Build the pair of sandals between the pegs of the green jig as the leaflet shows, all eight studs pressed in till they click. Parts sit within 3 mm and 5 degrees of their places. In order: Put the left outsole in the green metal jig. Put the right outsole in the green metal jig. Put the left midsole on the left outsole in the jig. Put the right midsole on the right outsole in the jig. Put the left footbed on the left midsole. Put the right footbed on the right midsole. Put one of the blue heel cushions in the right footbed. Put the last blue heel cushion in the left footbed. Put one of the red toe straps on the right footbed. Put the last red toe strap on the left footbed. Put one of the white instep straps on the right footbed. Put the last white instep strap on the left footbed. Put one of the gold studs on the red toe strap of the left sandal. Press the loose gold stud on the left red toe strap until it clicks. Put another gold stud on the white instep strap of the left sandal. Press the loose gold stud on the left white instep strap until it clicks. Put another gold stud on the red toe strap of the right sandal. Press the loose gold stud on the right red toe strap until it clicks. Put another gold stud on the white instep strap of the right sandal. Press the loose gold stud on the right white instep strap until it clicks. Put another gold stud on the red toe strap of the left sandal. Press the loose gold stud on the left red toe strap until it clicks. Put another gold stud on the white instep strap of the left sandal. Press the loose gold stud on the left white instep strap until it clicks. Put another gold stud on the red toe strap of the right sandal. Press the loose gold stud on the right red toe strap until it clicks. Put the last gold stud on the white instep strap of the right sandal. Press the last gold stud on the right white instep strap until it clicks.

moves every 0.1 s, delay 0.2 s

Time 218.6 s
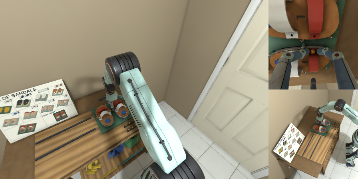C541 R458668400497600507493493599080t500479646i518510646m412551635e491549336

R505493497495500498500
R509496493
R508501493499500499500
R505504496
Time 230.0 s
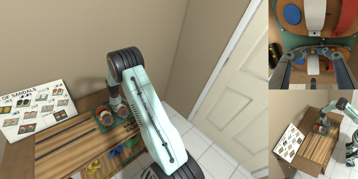C541 R467667388501600501493499600080t500479647i518510647m412551635e494543332

R508502492
R505506495
R502508498
hold
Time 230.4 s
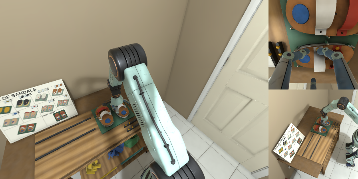C541 R469666386500600501493499600080t500479647i519511647m412551635e495540331

hold
R502501499
R501496499
R498495503
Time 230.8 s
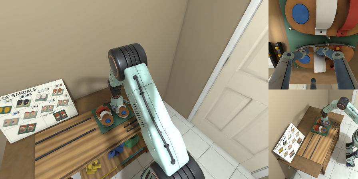C541 R470667386499600501493499600081t500479647i519511646m412551635e495540331

R494494506
R492497508
R493499508
R496499505
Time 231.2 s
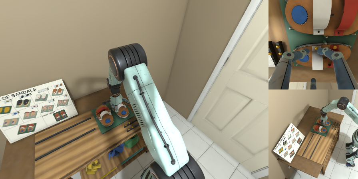C541 R468664387500600500493500600080t500479647i519510647m412551635e495540331

hold
hold
hold
R500489500500498500500
R501479499500495500500
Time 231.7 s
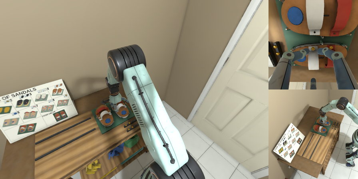C541 R467664389500600500493500600080t500479647i518510647m412551635e495542332

R503482497500489500500
R504490495500483500500
R504495495500482500500
R504497495500481500500
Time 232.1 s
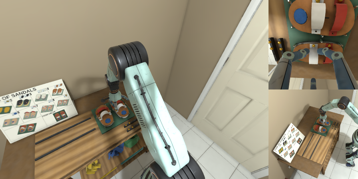C541 R467658388500600500484500599080t500479647i518510647m412551635e496538329

R505498495500481500500
R505498495500481500500
R504499496500481500500
R504499495499481500500
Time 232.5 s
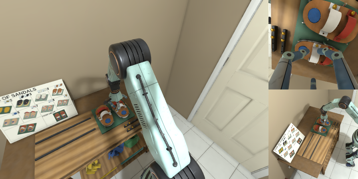C541 R469656386500600501453499588080t500479647i519510647m412551635e498535326

R505499495499481500500
R505499495500481500500
R504500495500481500500
R504500495500481500500
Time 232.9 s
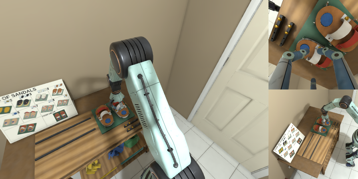C541 R471656384500600500429500571080t500479647i519510647m412551635e499533325

R504500496500481500500
R504500495500482500500
R504500495500482500500
R504500495500481500500
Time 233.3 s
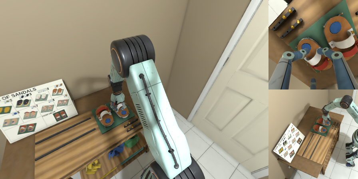C541 R473656382500600501414500550080t500479647i519510647m412551635e499532324

R504501495500481500500
R505500495500481500500
R505500495500481500500
R504500495500481500500
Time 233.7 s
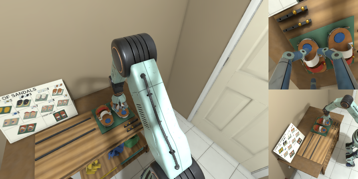C541 R475656379500600501403500524080t500479647i519510647m412551635e500531323

R504500495500481499500
R504500495499482499500
R504500495499481500500
R505500495500481500500
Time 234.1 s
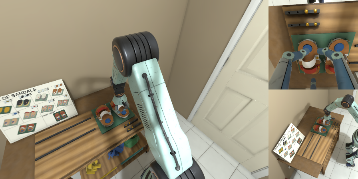C541 R477656377500600501400500495080t500479647i519510647m412551635e501530322

R505500495500481500500
R504500495500481500500
R505500495500481500500
R505501495500482500500
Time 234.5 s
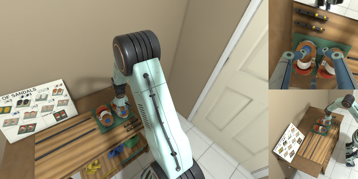C541 R479656375500600500406500466080t500479647i519510647m412551635e502529321

R505501495500482500500
R504501495500481500500
R504501495500481500500
R505501495499481500500
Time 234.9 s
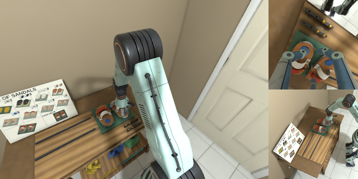C541 R481656373500600501420501440080t500479647i519510647m412551635e503528319

R505501495499481500500
R505501495500481500500
R505502494500481500500
R505502494500481500500
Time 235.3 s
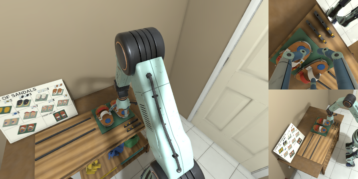C541 R483657370500600500444500417080t500479647i519510647m412551635e504527318

R505503495500481500500
R505504494500481500500
R505504494500482500500
R506505494500481500500
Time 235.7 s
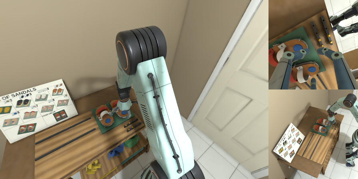C541 R485657368500600500467500406080t500479647i519510647m412551635e504526318

R507510492500481500500
R508515491500483500500
R508520491500490500500
R506521493
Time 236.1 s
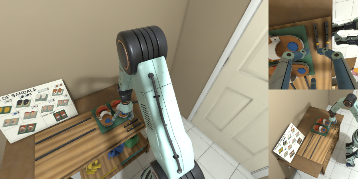C541 R488660365500600501495501400080t500479647i519510647m412551635e505526318

R504513496
hold
hold
hold
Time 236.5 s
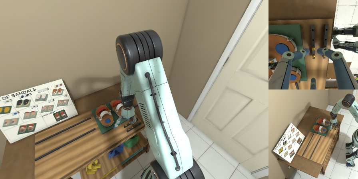C541 R491668362500600501504501400080t500479647i518510647m412551635e504529322

R498507499
R497514499
R498516499
R499513499
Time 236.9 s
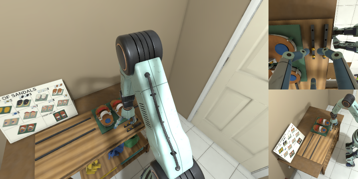C541 R490669362500600501504501400080t500479647i518510647m412551635e503530323

R500507500
hold
R500500500
hold
